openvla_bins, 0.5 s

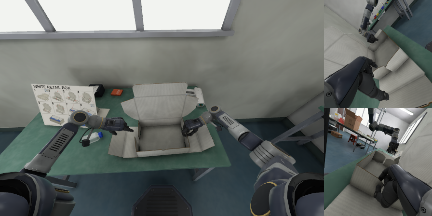R 150 181 693, -34 80 49, -92 -18 -35, 0, tips 16 38 104, 19 53 109, 6 45 62, -10 43 56, -21 42 50. L -225 143 637, 13 50 86, -98 19 4, 59, tips 16 4 125, 15 -96 126, 6 -43 75, -10 -40 66, -21 -39 60. Base. Head 0 48. Camera 1448, 0 -67 -74

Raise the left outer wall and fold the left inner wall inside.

128 128 128 128 128 128 0 128 128 128 128 128 128 128 128 128 128 128 128 128 128 128 83 137 121 99 149 118 187 128 133 127 128 124 127 128 128 128 128 128 128 128 128 128 128 128 128 128 128
